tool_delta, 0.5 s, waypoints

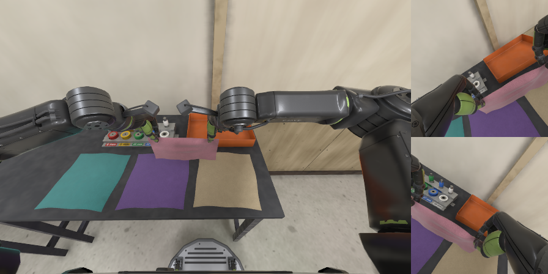R 15 341 325, -15 99 0, -1 0 100, 0, tips 15 39 123, 17 54 124, 7 45 63, -10 43 56, -22 42 51. L -170 341 322, 14 99 0, -1 0 -100, 0, tips 15 -45 124, 16 -59 126, 7 -45 63, -10 -43 56, -22 -42 51. Base. Head 0 46. Camera 1394, 0 72 69, 100 0 0

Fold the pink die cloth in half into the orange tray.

R500500500500500500500t501505498i500496498r500500500l500500500 L500500500500500500500t501490496i502512496m500500500r499500500l500500501 B501447500
